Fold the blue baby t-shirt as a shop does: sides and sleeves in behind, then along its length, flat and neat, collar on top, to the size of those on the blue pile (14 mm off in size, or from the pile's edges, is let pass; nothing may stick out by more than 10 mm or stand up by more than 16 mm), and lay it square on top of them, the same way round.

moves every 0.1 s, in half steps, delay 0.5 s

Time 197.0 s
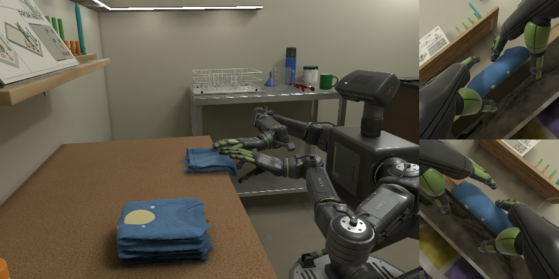C517 R515604514438574473436433463096t519531628i525633608m505651604r483643600l462623585e557587614 L519606490424564509562577484096t515466627i526359599m504349605r482358600l462377585e573608406

R493486499 L493484499
R497490499t498500500i500502498 L497488499t499501500
Rt496503499i500502497
Ri501502497 Lm500500501
Rt499501500i501503497 Lt500499500
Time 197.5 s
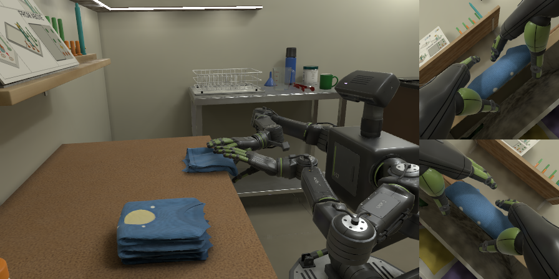C517 R511603514438574472437433462096t518532628i525634607m505651604r483643600l462623585e557587613 L515604490423563509561577484096t516467627i526359599m504349604r482358600l462377585e573606406

Rt502498500i501504495
Rt501498500i500504496 Lt500499500
Rt499499500i500502498 L500500500t500499500
Rt501498500
Lt500499500
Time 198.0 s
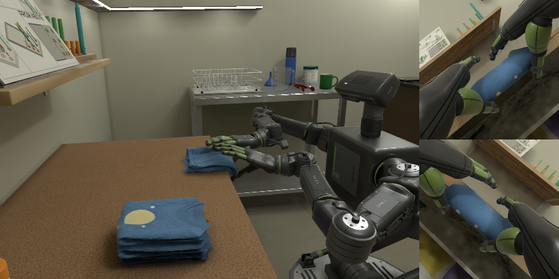C517 R510602514438573472437432462096t515534627i526638603m505651604r483643600l462623585e557586613 L514602489423563509561577484096t515468627i526359599m504349605r482358600l462377585e573606406

Rt501499500
Rt501499501
Rt501499501
Rt499501500 Lt501503500
Rt497505499
Rt497503499 Lt500502500
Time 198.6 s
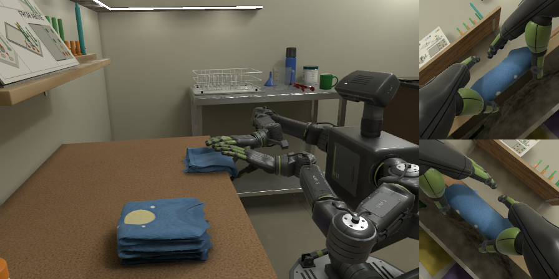C517 R510602513438573472437432462096t517530627i526641599m505651604r483643600l462623585e557586613 L514603489423563509561577484096t515466627i526359599m504349605r482358600l462377585e573606406

Lt500499500
Rt500498500 Lt502494500
Rt502498501
Rt503498501 Lt500494499
Rt500499500 Lt499494499
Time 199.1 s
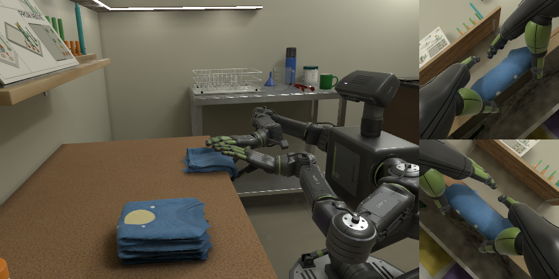C517 R510602513438573472437432462096t516532627i526641600m505651604r483643600l462623585e557586613 L514603490423563509561577484096t516469627i526359599m504349605r482358600l462377585e573606406

Rt498501500 Lt499496499
Rt498502499 Lt500499500
Rt499501500 Lt500501500
Lt500502500
Rt500498500 Lt500500499
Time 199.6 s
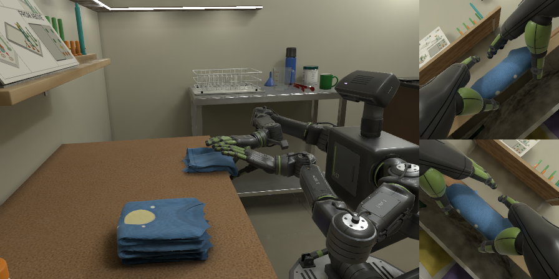C517 R510602513438573472437432462096t517531628i526641600m505651604r483643600l462623585e557586613 L514603490423563509561577484092t517461627i526359599m504349605r482358600l462377585e573606406

Rt501497500 Lt501497499
Lt501494498
Rt500498500 Lt499493498
Rt501500500 Lt498495498
Rt502507500 Lt497497498
Lt497499499
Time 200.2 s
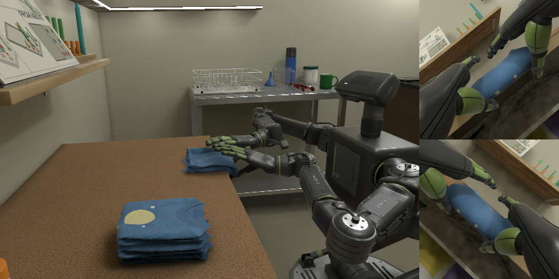C517 R510602513438573472437432462096t515532628i526641600m505651604r483643600l462623585e557586613 L514603490423563509561577484091t516460626i526359599m504349605r482358600l462377585e573606406

Rt500508499 Lt495499499
Rt499507498 Lt493500499
Rt499505499
Rt499501500 Lt496500500
Rt501498501 Lt497501500
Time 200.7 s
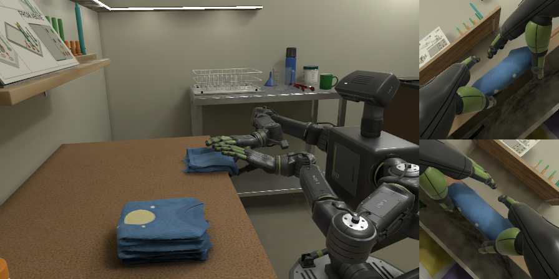C517 R510602514438573472437432462096t517533627i526641600m505651604r483643600l462623585e557586613 L514603490423563509561577484083t514452623i526359599m504349605r482358600l462377585e573606406

Rt500498500 Lt499501500
Rt500501500 Lt501502501
Rt500504499 Lt501502501
Rt500505498
R500494500499500503500t500503499 L500496500502500499500t501501501
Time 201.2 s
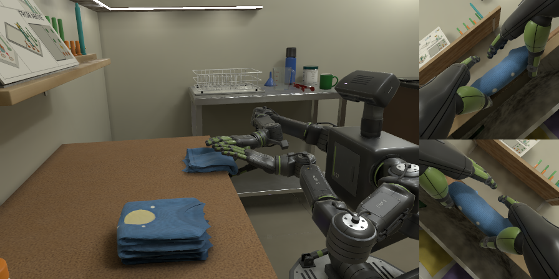C517 R510602514438573472437432462091t516540626i526641600m505651604r483643600l462623585e557586613 L514603490423563509561577484083t507452622i526359599m504349605r482358600l462377585e573606406

R500492500t500502499 L500492500
R500490500498500501500t501503498 L501488502t502501501
R499488498t500503499 L501488502501500497500t504501501
R499486498498500501500t498504498 L500488500t505501501
R502486499498500501500t496504498 L502486499501502497500t505500500
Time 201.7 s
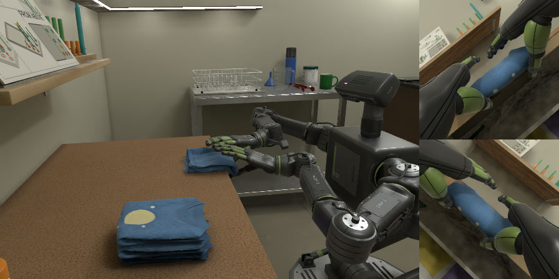C517 R510602513438573472437432462088t517544625i526641600m505651604r483643600l462623585e557586613 L514603490423563509561577484086t507455623i526359599m504349605r482358600l462377585e573606406

R502486499498500501500t495502499 L502486499503502496500t504500500
R502486499496500502500t494500499 L502486499t503498499
R500488500t494500499 L500486500501502497500t501497499
R501488502498502501500t496499500 L500486500502502495500t499496498
R502486499496502502500t496500500 L502488499t497497498
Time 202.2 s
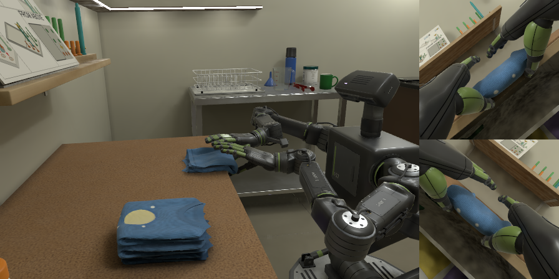C517 R510599513437572471438431463084t516548623i526641600m505651604r483643600l462623585e557586613 L514600490424565510563576484087t512456625i526359599m504349605r482358600l462377585e573604406

R502488499496500500500t498499500 L502488499501500497500t495499499
R502490499497500499500t500498501 L500490500500502496500t493499499
R501492502498502501500t502498501 L500490500501502497500t493500499
R502496499t501498501 L502494499502500499500t496500500
R502498499t502498501 Lt498501500
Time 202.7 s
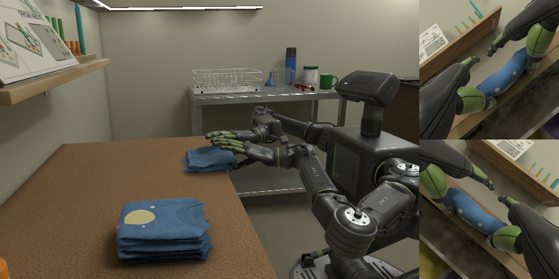C517 R509596513436571470438430466083t508548622i526641600m505651604r483643600l462623585e557585613 L514597490427567512566574485084t514453623i526359599m504349605r482358600l462377585e573602406

hold
Rt502499500 Lt502502501
Lt501502501
Rt501501500
Rt499502499 Lt501501501
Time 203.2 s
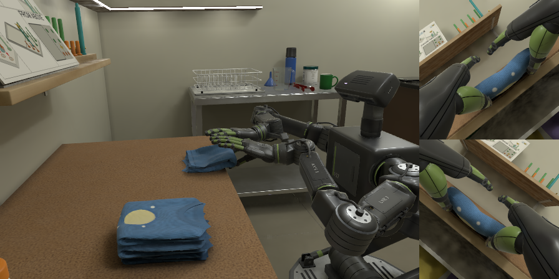C517 R510594513436570469438429468085t508546623i526641600m505651604r483643600l462623585e557585613 L514595490428569513567573485083t506452622i526359599m504349605r482358600l462377585e573601406

Rt498501499
Rt501501501i499494506m499492508r501491508l502497504 Lt503500501i499506506m500508507r502508508l502503504
R499492503t506501502i495455526m499450521r504459522l510479519 L498492496t507498501i495545526m500549520r505540521l510521519e503488496
R497482504i495454524r504461520l510478519 L497482493i495546525l510522519
R496476506l507483513 L498476490l507517513
R496476506i499486503r501490502l502494504 L498476490i499514503r501510502l502506504
R497482504i500492501m500495500r501494500 L499482494i500506500m499506500r500507501l501503502
Ri500493500m500495500r500495500l501497501 Li500504500m499505500r500506500l501503502
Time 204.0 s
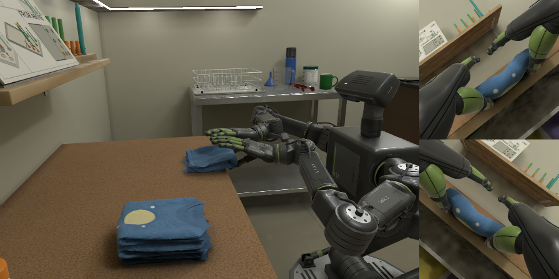C517 R510594513436570469438429468080t510546624i526637604m504645610r484637605l463621587e557585613 L514595490429569513567573485080t509455624i526363604m505355610r484363605l463379587e573600406

Ri500495500m500495500r500495500l500497502 Li500504500m500505500r500505500
R503498501i500495500m500495500r500495500 Li500505500m500505500r500505500l500503502
Ri500494500m500495500r500495500l500501500 Lm500505500r500505500
Rm500495500r500495500l500499501 Li500505500m500505500r500505500l500503501
Ri500495500m500495500r500495500l500498501 Li500505500m500505500r500505500l500505502
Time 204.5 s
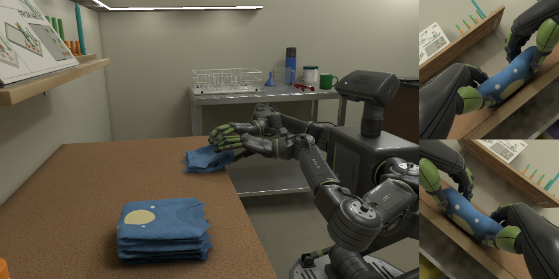C517 R508589515436570469438429468033t515547625i521590625m504599625r488598621l472601604e558583614 L513591488428569513567573485033t515452624i521409625m504401625r487402622l472400605e574597405

Ri500495500m500495500r500495500l500497501 Li500505500m500505500r500505500l500506502
Ri500495500m500495500r500495500l500497501 Li500505500m500505500r500505500l500506501
Ri500495500m500495500r500495500 Li500505500m500505500r500505500l500503500
Ri500495500m500495500r500495500l501492503 Li500505500m500505500r500505500l500500499
Ri500495500m500495500r500495500l501488502 Li500505500m500505500r500505500l499497498
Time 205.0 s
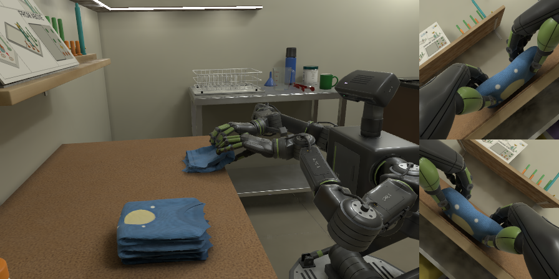C517 R508589515436570469438429468025t515547625i521582625m504591625r487591622l472598606e558583614 L513591488428569513567573485026t515452624i521415625m504408625r488410621l473407608e574597405

Ri500495500m500495500r500495500 Li500505500m500505500r500505500l499497498
Ri500495500m500495500r500495500 Li500505500m500505500r500505500l499497498
Ri500495500m500495500r500495500l500495500 Li500505500m500505500r500505500l499492498
Ri500495500m500495500r500495500l500494500 Li500505500m500505500r500505500
Ri500494500m500495500r500495500l500494500 Li500506500m500505500r500505500
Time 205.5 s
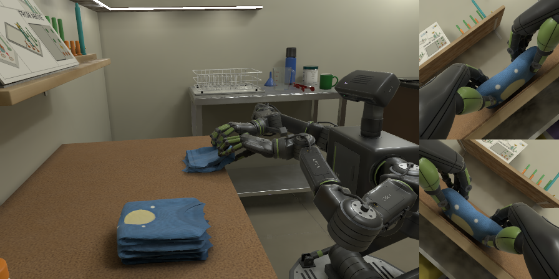C517 R508589515436570469438429468017t515547625i521575625m504584625r488583621l472591608e558583614 L513591488428569513567573485018t515453625i521423625m504416625r488418621l474417611e574597405

Ri500494500m500495500r500495500l500495500 Li500506500m500505500r500505500
Ri500493499m500495500r500495500l500495500 Li500507500m500505500r500505500
Ri500492499m500495500r500495500l500495500 Li500507499m500505500r500505500
Rm500495500r500495500l500495500 Li500508499m500505500r500505500
Ri499493499m500495500r500495500l500495500 Li500508499m500505500r500505500
